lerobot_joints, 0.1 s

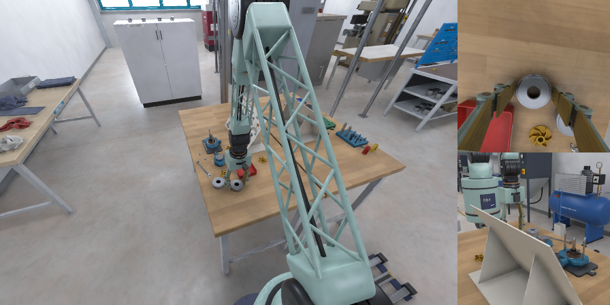R joints 7 50 122 0 8 -7, 657 -82 34, 0 0 -100, 0 100 0, 86. Torso joints 281. Camera 60 182 858, 70 -25 -66, -34 -94 0
{"j1.pos": 7.5, "j2.pos": 49.9, "j3.pos": 122.4, "j4.pos": 0.1, "j5.pos": 7.9, "j6.pos": -7.4, "grip.pos": 49, "t1.pos": 280.7}

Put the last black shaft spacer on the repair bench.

{"j1.pos": 7.4, "j2.pos": 47.3, "j3.pos": 122.0, "j4.pos": 0.0, "j5.pos": 10.9, "j6.pos": -7.3, "grip.pos": 49, "t1.pos": 280.9}
